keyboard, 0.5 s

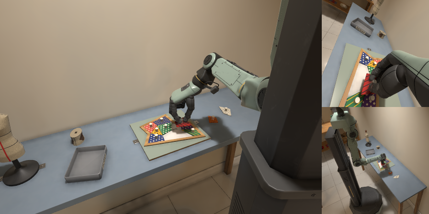R 67 477 701, 1 100 1, -100 1 7, 5, tips 20 43 149, 31 67 150, 8 67 150, -13 48 77. Base. Camera 552, -2 51 86, 100 5 0

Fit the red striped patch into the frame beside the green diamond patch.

> a44 f29 s28 q6 x3
